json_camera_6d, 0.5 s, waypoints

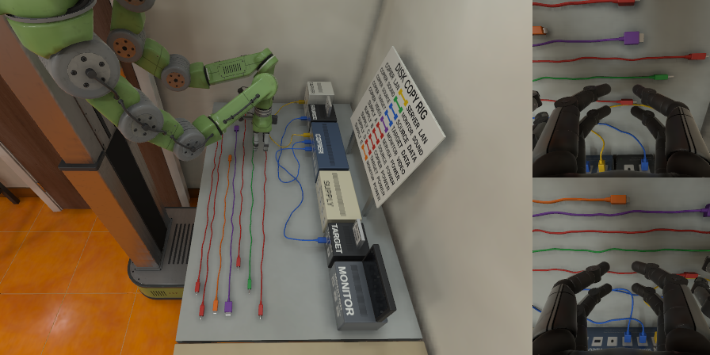R -23 -130 1133, -8 63 77, -3 -77 63, 30, tips 19 -23 146, 18 23 146, -18 23 146, -18 -23 147. L -32 -244 1230, -11 63 77, 4 -77 64, 29, tips 18 23 147, 18 -22 146, -18 -23 146, -18 23 147. Base. Camera 1677, 2 -63 -77
{"right": {"position": [-0.023, -0.130, 1.133], "rotation": [-0.996, -0.023, -0.081, -0.033, -0.774, 0.632], "gripper": 0.030, "thumb": [0.019, -0.023, 0.146], "index": [0.018, 0.023, 0.146], "middle": [-0.018, 0.023, 0.146], "ring": [-0.018, -0.023, 0.147]}, "left": {"position": [-0.032, -0.244, 1.230], "rotation": [-0.993, -0.097, -0.061, 0.036, -0.772, 0.635], "gripper": 0.029, "thumb": [0.018, 0.023, 0.147], "index": [0.018, -0.022, 0.146], "middle": [-0.018, -0.023, 0.146], "ring": [-0.018, 0.023, 0.147]}, "base": [0.000, 0.000, 0.000]}

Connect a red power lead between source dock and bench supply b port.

{"right": {"position": [-0.022, -0.066, 1.082], "rotation": [-0.984, -0.173, 0.042, 0.161, -0.762, 0.628], "gripper": 0.031, "thumb": [0.019, -0.024, 0.146], "index": [0.018, 0.024, 0.146], "middle": [-0.018, 0.024, 0.146], "ring": [-0.018, -0.024, 0.147]}, "left": {"position": [-0.026, -0.243, 1.229], "rotation": [-0.977, 0.081, -0.195, -0.187, -0.765, 0.616], "gripper": 0.031, "thumb": [0.018, 0.024, 0.147], "index": [0.018, -0.025, 0.146], "middle": [-0.018, -0.025, 0.146], "ring": [-0.018, 0.025, 0.147]}, "base": [0.000, 0.000, 0.000]}
